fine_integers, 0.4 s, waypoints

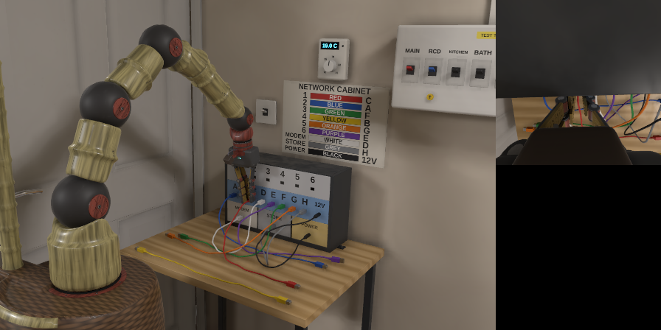R 702 -47 139, 17 -2 -98, -7 -100 1, 13. Camera -710 -880 678, 83 49 -25, 51 -86 1
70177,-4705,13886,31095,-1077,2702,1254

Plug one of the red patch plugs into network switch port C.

69971,-4715,13912,31090,-1074,2680,2270
